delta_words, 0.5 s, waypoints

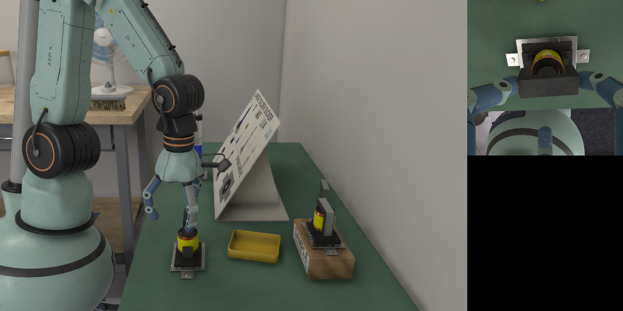R -101 396 702, -1 100 2, -50 1 -87, 72, tips 0 -37 146, 38 22 148, -44 26 146. Base. Camera 501, 1 35 94, 100 -3 0

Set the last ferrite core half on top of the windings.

R left 2 down 6 away 1 tipnear 1 cw 2 tipleft 1 close 15t500512497i489485497m500500500 B500500500
